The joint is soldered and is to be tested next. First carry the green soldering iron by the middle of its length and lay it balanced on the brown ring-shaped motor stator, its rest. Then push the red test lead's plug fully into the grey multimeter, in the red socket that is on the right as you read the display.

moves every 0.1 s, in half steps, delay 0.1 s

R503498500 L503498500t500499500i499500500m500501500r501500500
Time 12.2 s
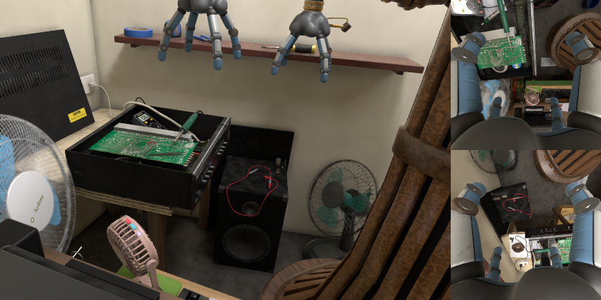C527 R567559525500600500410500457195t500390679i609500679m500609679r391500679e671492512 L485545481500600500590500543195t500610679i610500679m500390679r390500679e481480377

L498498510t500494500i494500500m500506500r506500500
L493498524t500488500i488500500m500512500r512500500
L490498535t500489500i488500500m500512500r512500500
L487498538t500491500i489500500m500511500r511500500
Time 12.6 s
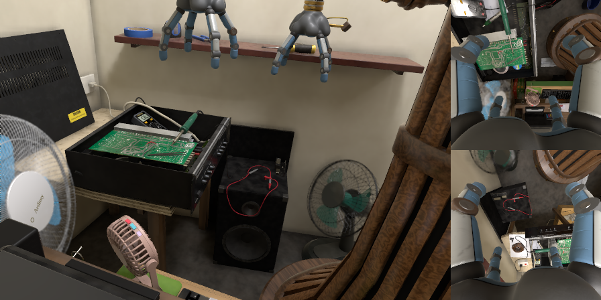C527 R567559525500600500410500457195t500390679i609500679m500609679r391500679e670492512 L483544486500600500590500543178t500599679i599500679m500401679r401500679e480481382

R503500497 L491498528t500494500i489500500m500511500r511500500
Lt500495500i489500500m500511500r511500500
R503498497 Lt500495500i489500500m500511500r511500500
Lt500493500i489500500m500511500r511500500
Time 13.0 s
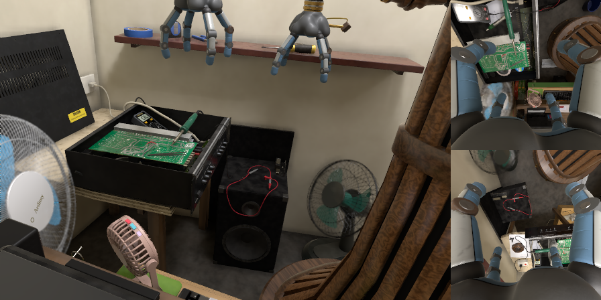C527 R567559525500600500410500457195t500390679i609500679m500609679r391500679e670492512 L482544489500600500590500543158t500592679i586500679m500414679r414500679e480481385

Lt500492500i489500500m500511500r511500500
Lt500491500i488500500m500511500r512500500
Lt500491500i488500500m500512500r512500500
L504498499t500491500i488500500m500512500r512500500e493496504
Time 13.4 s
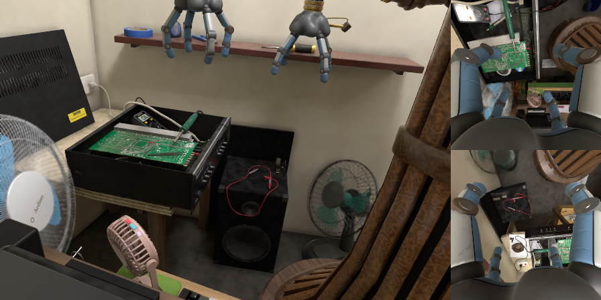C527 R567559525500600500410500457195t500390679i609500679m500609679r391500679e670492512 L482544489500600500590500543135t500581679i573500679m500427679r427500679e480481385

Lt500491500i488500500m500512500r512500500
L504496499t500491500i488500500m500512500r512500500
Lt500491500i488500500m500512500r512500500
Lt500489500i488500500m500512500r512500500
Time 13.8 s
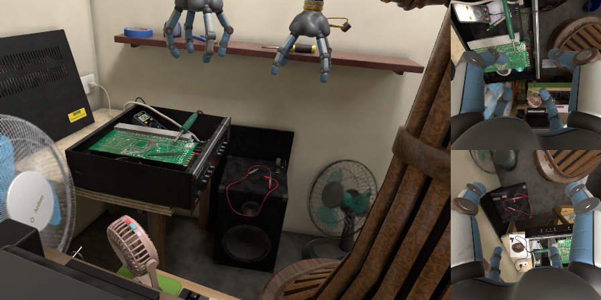C527 R567559525500600500410500457195t500390679i609500679m500609679r391500679e670492512 L482544489500600500590500543110t500570679i559500679m500441679r441500679e479481385

Lt500488500i495500500m500506500r506500500
Lt500488500i494500500m500506500r506500500
Lt500487500i496500500m500504500r504500500
Lt500497499i494500499m500506499r506500499
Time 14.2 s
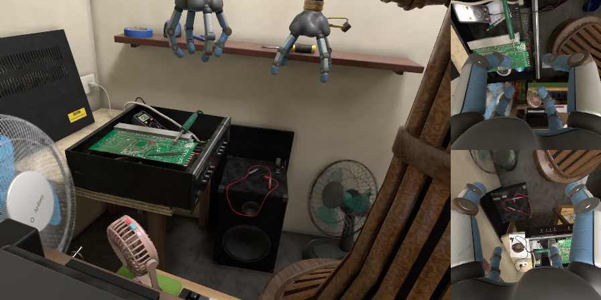C527 R567559525500600500410500457195t500390679i609500679m500609679r391500679e670492512 L482544489500600500590500543087t500556679i551500679m500449679r449500679e479481385

L504500496t500489497i482500495m500518495r518500495
L507502493t500496500i499500500m500501500r501500500
L509504492499500499500t500492499i492500498m500508498r508500498
L509506489t500501501i509500502m500491502r491500502
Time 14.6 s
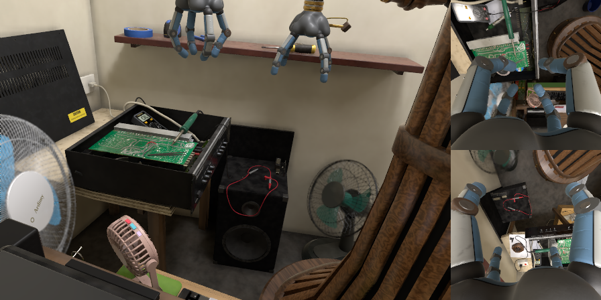C527 R567559525500600500410500457195t500390679i609500679m500609679r391500679e670492512 L483545488501600500590500543071t500548678i543500678m500457678r457500678e480481384

L510508487499500496500e514508494
L513508485e518512493
L516508482499498496500i503500501m500497501e517512492
L517510480499498496500e516512490
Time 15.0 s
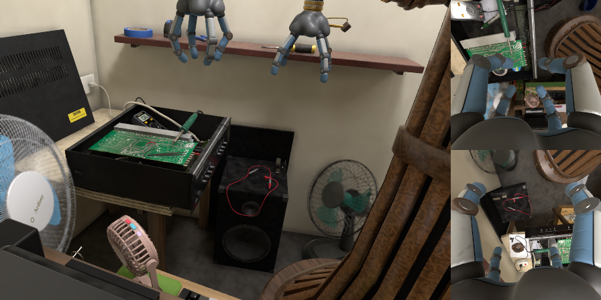C527 R567559525500600500410500457195t500390679i609500679m500609679r391500679e670492512 L485547485504600499590497543078t500549678i549500678m500451678r452500678e483483382

L517512480497500494500e518512490
L521512479497500494500e521512490
L524514479497500494500e526514489
L526514478499500493500e527516488
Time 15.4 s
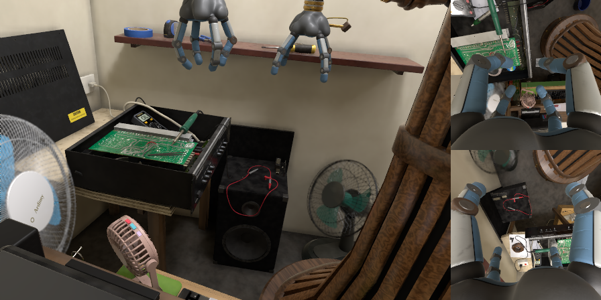C527 R567559525500600500410500457195t500390679i609500679m500609679r391500679e670492512 L489550481508600497590494544078t500549678i549500679m500451679r451500678e488486378

L528514478499500493500e530518488
L530512479499498493500e531518489
L533512479499498490500e533518490
L536510482499500490500e537518492
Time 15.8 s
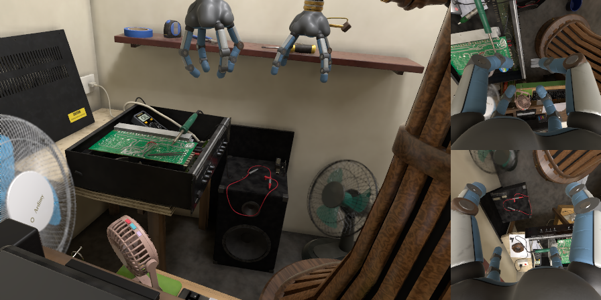C527 R567559525500600500410500457195t500390679i609500679m500609679r391500679e670492512 L496554476514599497589488544078t500549678i549500679m500451679r451500678e495490375

L537510483500500492500e540520492
L538510488502500490500e541520493
L538508488502500490500e544520496
L540504492502500490500e544520499
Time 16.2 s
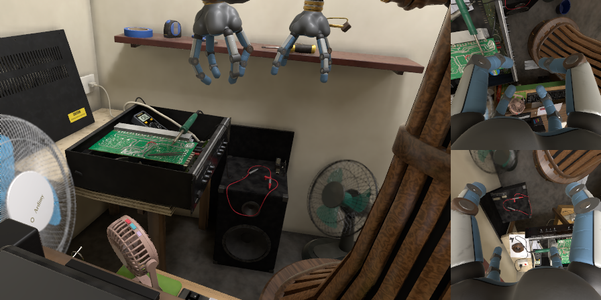C527 R567559525500600500410500457195t500390679i609500679m500609679r391500679e670492512 L504556473522598498588482544078t500549678i549500679m500451679r451500678e505493372

L540504495503500489500e545522500
L542502498503500489500e548522503
L541498502503500489500e549520508
L540496506506500489500e549520510
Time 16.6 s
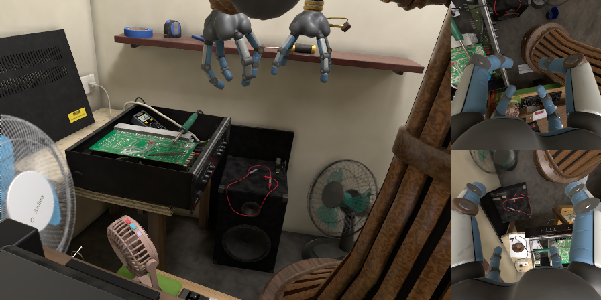C527 R567559525500600500410500457195t500390679i609500679m500609679r391500679e670492512 L512556473530596500586473544078t500549678i549500679m500451679r451500678e515498371

L538496510507500490500e549520513
L538494513506500492500e549520516
L535492516506500492500e549518522
L530492519506500492500e546518524
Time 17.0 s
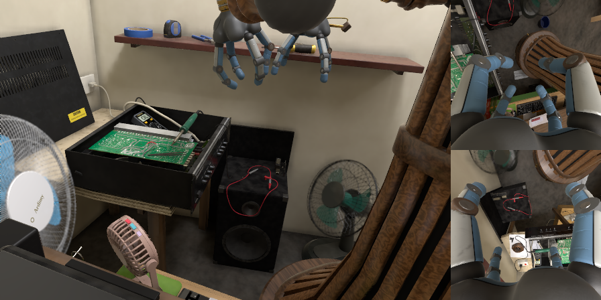C527 R567559525500600500410500457195t500390679i609500679m500609679r391500679e670492512 L520555476536593505584465542078t500549678i549500679m500451679r451500678e525502373

L528492523507500493500e545516526
L527494524507500493500e545516529
L522496523506498494500e542514532
L520500526e539514534
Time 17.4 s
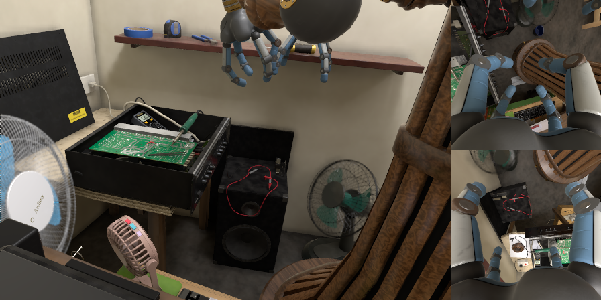C527 R567559525500600500410500457195t500390679i609500679m500609679r391500679e670492512 L526554482541591510581459541078t500549678i549500679m500451679r451500678e535505378

L515502527501498499500e536512537
L511502528501498499500e534510537
L507504530503496500500e532508538
L505504531e528508540
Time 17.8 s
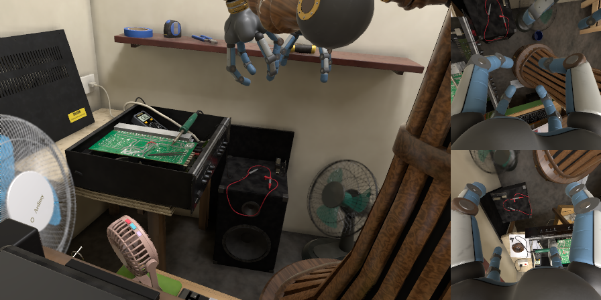C527 R567559525500600500410500457195t500390679i609500679m500609679r391500679e670492512 L528555488542590512580457542078t500549678i549500679m500451679r451500678e542507386

L500504531500498503500e522508543
L495502532501498504500e519506543
L491500534501496504500e517504543
L487498532501496504500e511504543
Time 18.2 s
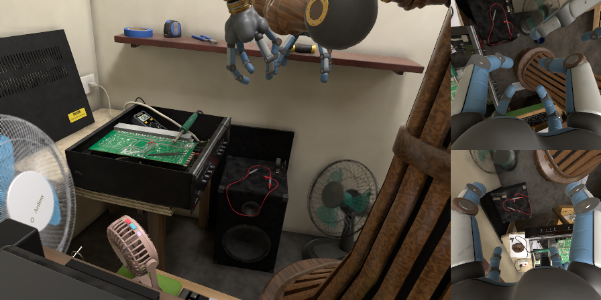C527 R567559525500600500410500457195t500390679i609500679m500609679r391500679e670492512 L527556496540591514580458543078t500549678i549500679m500451679r451500678e547508395

L484496532500498506500e507502544
L480494531501498507500e504502544
L476494529501498507500e501500541
L473494529500498508500
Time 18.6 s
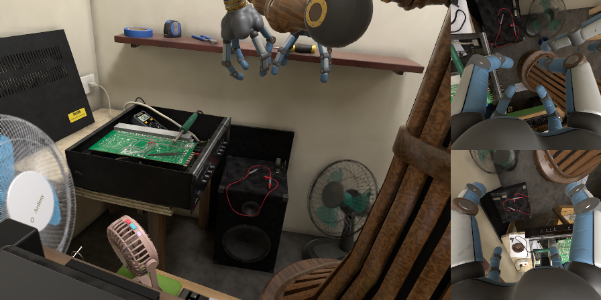C527 R567559525500600500410500457195t500390679i609500679m500609679r391500679e670492512 L522555503536592515581462544078t500549678i549500679m500451679r451500678e548508403

L470492529500498508500
L466490525500498508500
L462488524500498508500
L460488522500498508500
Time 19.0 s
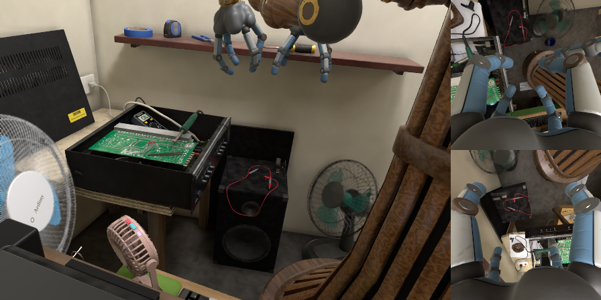C527 R567559525500600500410500457195t500390679i609500679m500609679r391500679e670492512 L513553510529595515583467546078t500549678i549500679m500451679r451500678e546508411

L459488521498498510500
L457488517498498510500e480496528
L456488515498498510500
L446486514498496513500
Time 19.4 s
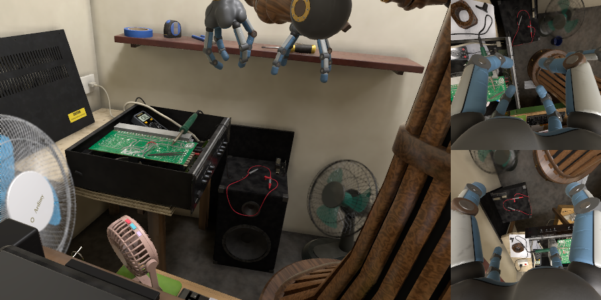C527 R567559525500600500410500457195t500390679i609500679m500609679r391500679e670492512 L506552514524596514584472547078t500549678i549500679m500451679r451500678e543507417

L442484512498496513500
L452488508498498510500e474494522
L458488505498498510500e473494518
L456488501497498508500e476494518
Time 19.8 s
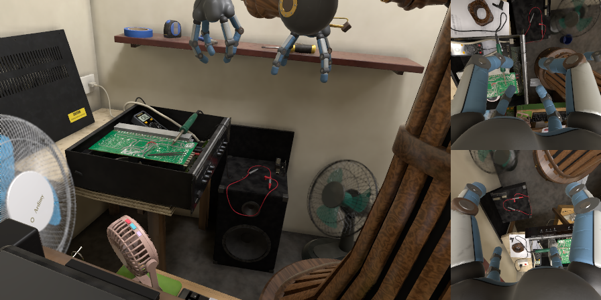C527 R567559525500600500410500457195t500390679i609500679m500609679r391500679e670492512 L494549516516598513585480549078t500549678i549500679m500451679r451500678e538506422

L460488502497498508500e477494517
L462488501497498508500e479494515
L462488498497498508500e479494513
L465490498499498507500e480494511
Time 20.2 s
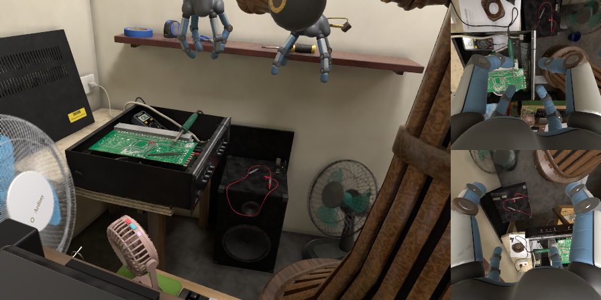C527 R567559525500600500410500457195t500390679i609500679m500609679r391500679e670492512 L485547516510599511585486551078t500549678i549500679m500451679r451500678e533505425

L468492495499498507500e482494510
L470490495497500506500e482494510
L473490496497500506500e482494510
L476492496497498506500e484496507
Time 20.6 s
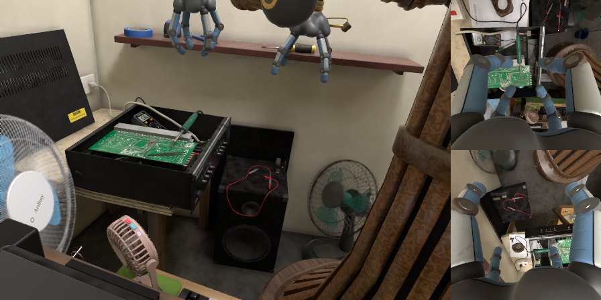C527 R567559525500600500410500457195t500390679i609500679m500609679r391500679e671492512 L477545516506599509585490551078t500549678i549500679m500451679r451500678e530504426

L482494496497498506500
L482494496
L486494497500500503500
L492496497500500503500
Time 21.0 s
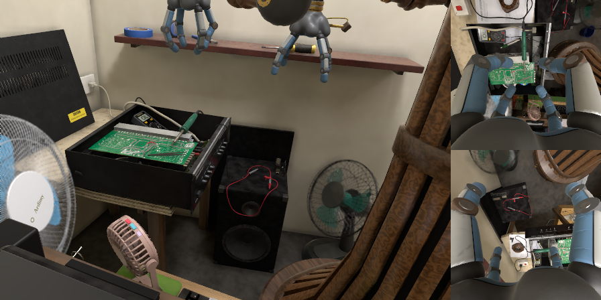C527 R567559525500600500410500457195t500390679i609500679m500609679r391500679e670492512 L473544515503600508585494552078t500549678i549500679m500451679r451500678e528503427

L494496497
hold
hold
hold
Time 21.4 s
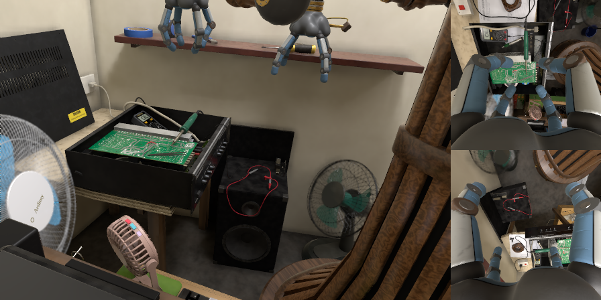C527 R567559525500600500410500457195t500390679i609500679m500609679r391500679e670492512 L472544515502600507585494552078t500549678i549500679m500451679r451500678e528503427

hold
R499496499501502501500
R490492501501506501500
R483488503501510504500
R473484504503512506500
R466476505504518507500
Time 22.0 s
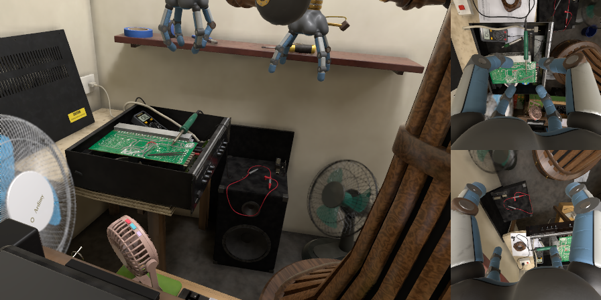C527 R564557526498600501407499462195t500390679i609500679m500609679r391500679e668493511 L472544515502600507585494552078t500549678i549500679m500451679r451500678e528503427

R460472505504522510500e470512484
R456470507504528510500e468514476
R455468505503532511500e465514476
R456466507504534513500e463514474
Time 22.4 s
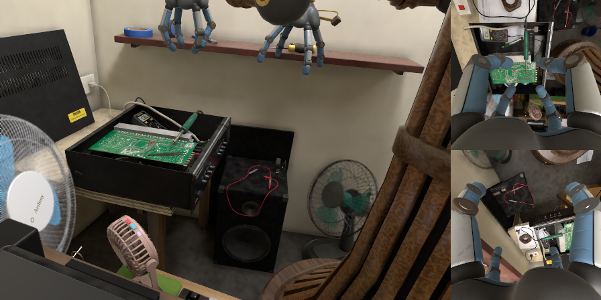C527 R555551528492600504402493480195t500390679i609500679m500609679r391500679e661495507 L472544515502600507585494552078t500549678i549500679m500451679r451500678e528503427

R457466508504538513500e465516470
R460468505501542513500e464514466
R467474504498546513500e465516461
R474478505498548513500e468516459
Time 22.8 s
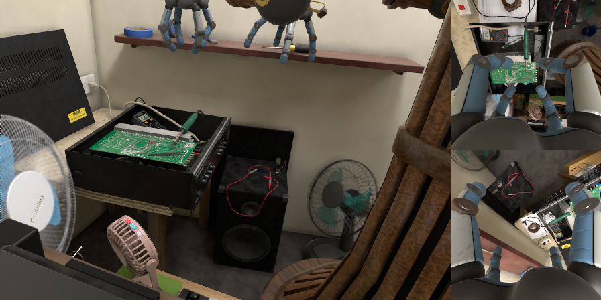C527 R545544530486599508402485510195t500390679i609500679m500609679r391500679e653499499 L472544515502600507585494552078t500549678i549500679m500451679r451500678e528503427

R482482504498548510500e471516456
R491488503497550508500e474514453
R501496501496550507500e479516450
R510502502497550506500e485514450
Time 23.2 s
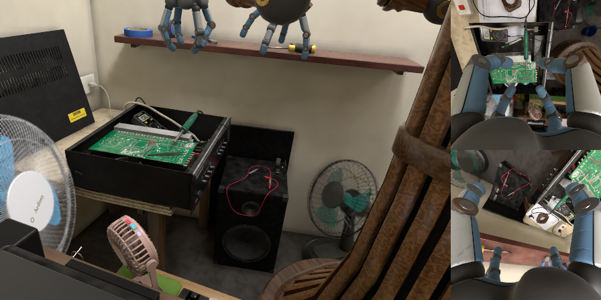C527 R541541531483598511414480547195t500390679i609500679m500609679r391500679e647502489 L472544515502600507585494552078t500549678i549500679m500451679r451500678e528503427

R520510500496550504500e488512453
R527514499496550501500e492510455
R533518499496548499500e495510458
R537522498496544499500e499508462
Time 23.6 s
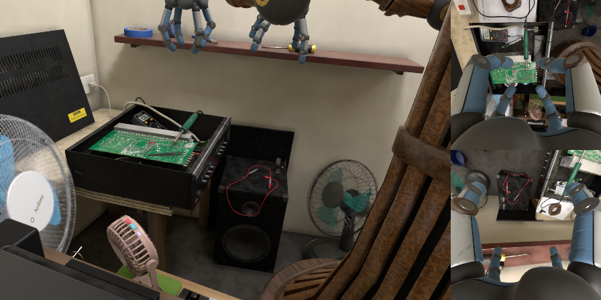C527 R545543531486598513439481577195t500390679i609500679m500609679r391500679e646505478 L472544515502600508585494552078t500549678i549500679m500451679r451500678e528503427

R540524498497540497500e502508465
R540522498497536497500e503506469
R538520496499532496500e504506473
R538520496499530496500e506504477
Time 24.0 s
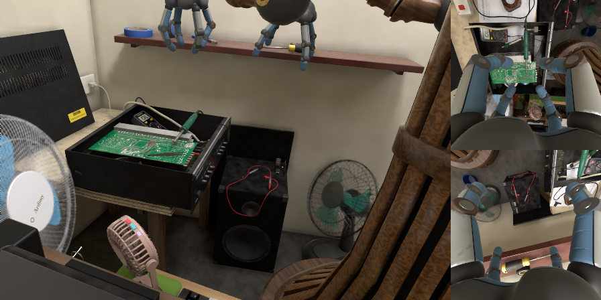C527 R554549531492599513464484592195t500390679i609500679m500609679r391500679e647507470 L472544515502600508585494552078t500549678i549500679m500451679r451500678e528503427

R534518497499524496500e506502483
R528514497499518496500
R524508499500514497500
R516506499501508499500
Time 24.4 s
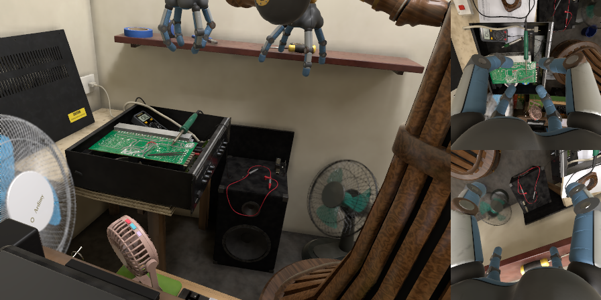C527 R560553531497599513480486597195t500390679i609500679m500609679r391500679e648507466 L472544515502600508585494552078t500549678i549500679m500451679r451500678e528503427

hold
hold
hold
hold
hold
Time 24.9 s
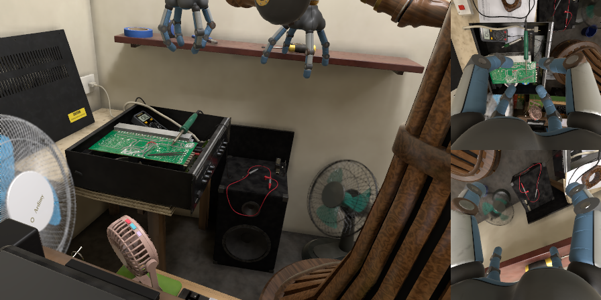C527 R561553531498599514482486597195t500390679i609500679m500609679r391500679e649507466 L472544515502600508585494552078t500549678i549500679m500451679r451500678e528503427

R506498497
R506496497
hold
hold
hold
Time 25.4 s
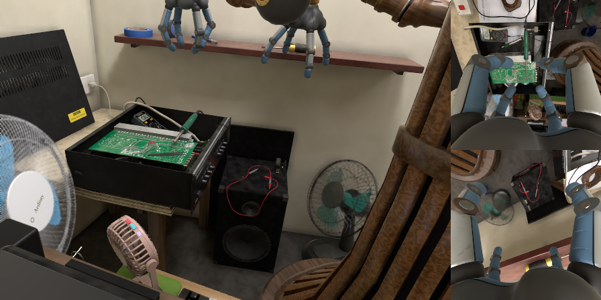C527 R562553531498599514482486597195t500390679i610500679m500609679r390500679e649507465 L472544515502600508585494552078t500549678i549500679m500451679r451500678e528503427

Ri501500500r499500500
Ri508500497r492500497
Ri517500492r483500492
Ri523500488r477500488
Ri528500483r472500483
hold
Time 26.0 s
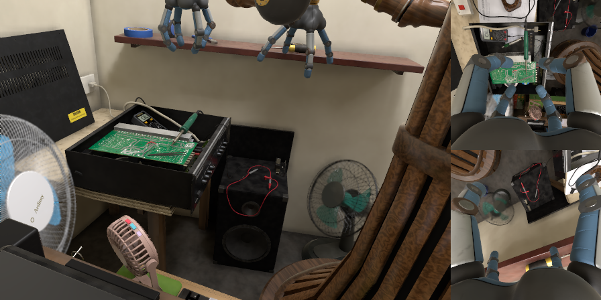C527 R562553531498599514482486597195t500390679i638500665m500609679r362500665e649507465 L472544515502600508585494552078t500549678i549500679m500451679r451500678e528503427

Ri513500490r487500490
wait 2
R503500497i503500497r497500497
R503506497e496506504 L503506497e494506500
R503516500e496518507 L503516497e494518500
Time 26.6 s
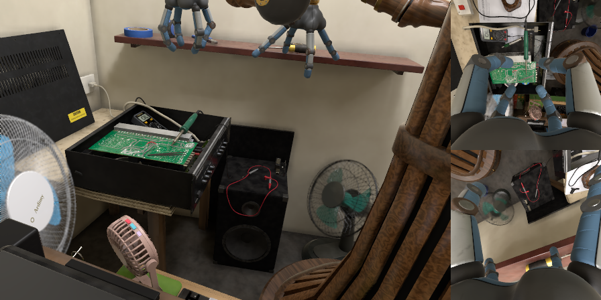C527 R562553530498599514482486597195t500390679i644500659m500609679r356500659e649508465 L472544515502600508585494552078t500549678i549500679m500451679r451500678e527504427

R503526500i503500497r497500497e496528507 L503526500e497528503
R503536500e497536506 L503534500e496534504
R501544499e497540503 L501544499e499540501
R501552499e499542501 L501552499e500542500
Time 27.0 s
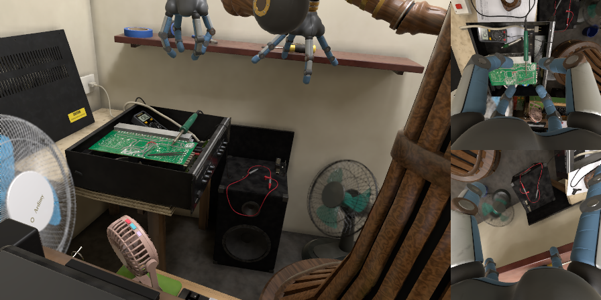C527 R562560531498599514482486597195t500390679i643500660m500609679r356500660e649515465 L472552515502600507585494552078t500549678i549500679m500451679r451500678e527511427

R503546497500500500500e497540503 L503546500e499540501
R504540499e499540504 L501538499e497540503
R503538500e497540506 L501536499e497540503
R503540500e497540506 L504538499e497540503
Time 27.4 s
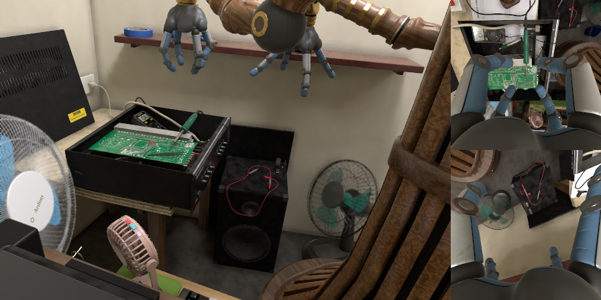C527 R562571530498599514482486597195t500390679i643500660m500609679r356500660e649524465 L472562515502600507585494552078t500549678i549500679m500451679r451500678e528520427

R501538499e496540504 L504536499e497540503
R501538499e497540503 L501536499e497540503
R501540499e499540504 L501540499e497540503
R503538500e499540504 L503538500e497540503
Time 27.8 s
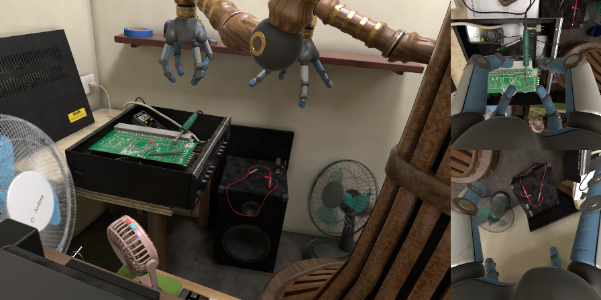C527 R562581530498599514482486597195t500390679i643500660m500609679r356500660e649533465 L472572515502600508585494552078t500549678i549500679m500451679r451500678e528529427

R503538500e499540504 L503538500e497540503
R501540499e499540504 L503538500e497540503
R503540500e499540504 L501538499e497540503
R501538499e497540503 L501538499e499540504
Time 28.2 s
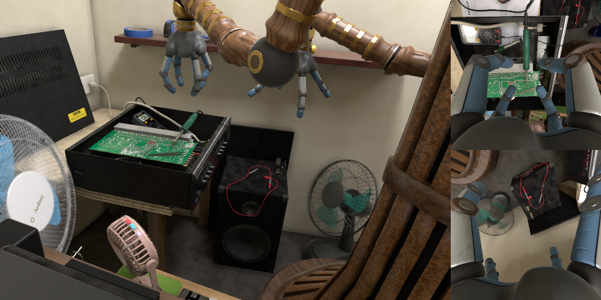C527 R562589531498599514482486597195t500390679i643500660m500609679r356500660e649542465 L472580515502600507585494552078t500549678i549500679m500451679r451500678e527538427

R501538499e497540503 L501538499e499540504
R503540497e499540504 L504538499e497540503
R503540500e499540504 L503538500e497540503
R503538500e499540504 L501538499e497540503
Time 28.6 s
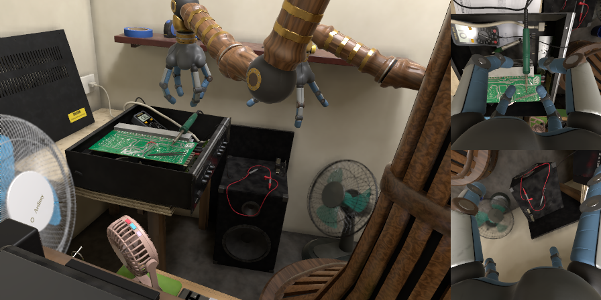C527 R562598530498599514482486597195t500390679i643500660m500609679r356500660e649551465 L472589515502600507585494552078t500549678i549500679m500451679r451500678e528547427

R501534499e497540506 L501534499e497540503
R503528500e497540506 L501528499e496540504
R501518499e497530506 L501518499e496528504
R501508499e497512506 Le497512503
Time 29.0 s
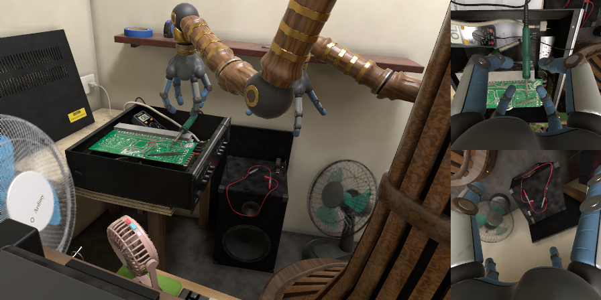C527 R562605531498599514482486597195t500390679i643500660m500609679r356500660e649560466 L472596515502600508585494552078t500549678i549500679m500451679r451500678e527555427

hold
hold
hold
Rt500502500i503500497m500499500r498500498 L503516497499500501500
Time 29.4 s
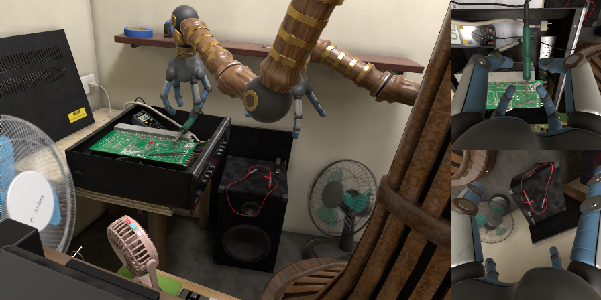C527 R562605531498599514482486597195t500390679i643500660m500609679r356500660e648560466 L472596515502600508585494552078t500549678i549500679m500451679r451500678e527556427

Rt500508500m500493500 L503530497
Rt500512500m500488500 L504536496
Rt500511500i503500497m500489500r497500497 L501536496
Rt500508500m500489500 L501536496
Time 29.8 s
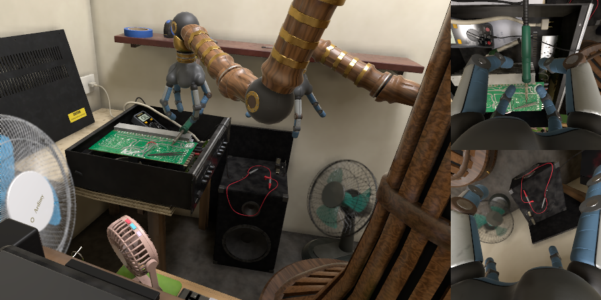C527 R562605531498599514482486597181t500400679i643500660m500600679r358500661e649560466 L472603514502600507585495552078t500549678i549500679m500451679r451500678e529556426

Rt500506500m500489500 L501534499
Rt500505500m500489500 L503530497
Rt500505500m500489500 L503524497
Rt500507500m500489500 L501514499
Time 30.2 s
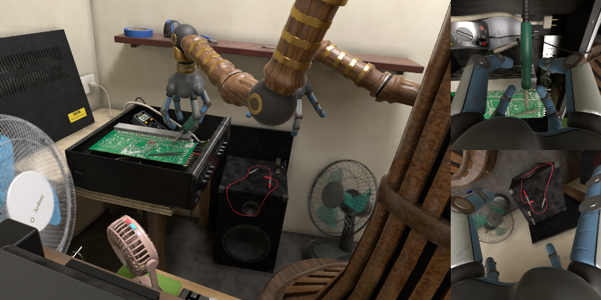C527 R562605531498599514482486597160t500408679i642500661m500587679r358500661e649560466 L472611514502600507585495552078t500549678i549500679m500451679r451500678e530557425

Rt500507500m500489500 L503504500
Rt500508500m500489500
Rt500508500m500489500
Rt500508500m500489500
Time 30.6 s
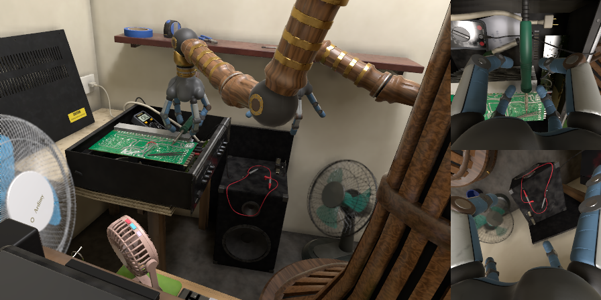C527 R562605531498599514482486597135t500418679i642500661m500573679r358500661e649560466 L472612514502600507585495552078t500549678i549500679m500451679r451500678e530557424

Rt500508500m500488500 Li499500500m500501500
Rt500508500m500488500 L501498499t500496500i495500500m500505500r504500500
Rt500508500m500488500
Rt500510500m500487500 Li495500500m500505500
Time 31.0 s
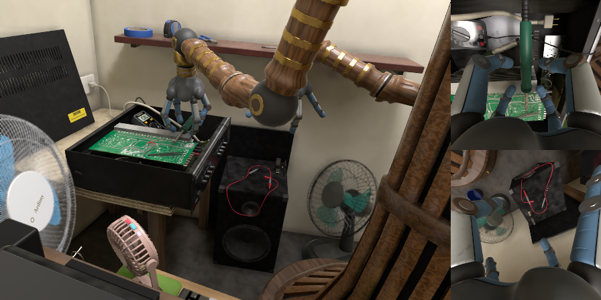C527 R562605531498599514482486597115t500427679i642500661m500561679r358500661e649560466 L472612514502600507585495552074t500547678i547500679m500453679r453500678e530557424

Rt500511500m500487500 Lt500496500i495500500m500505500r504500500
Rt500512500m500487500 Lt500496500i495500500m500505500r504500500
Rt500512500m500487500 Li495500500m500505500
Rt500513500m500487500 Lt500496501i495500500m500505500r504500501
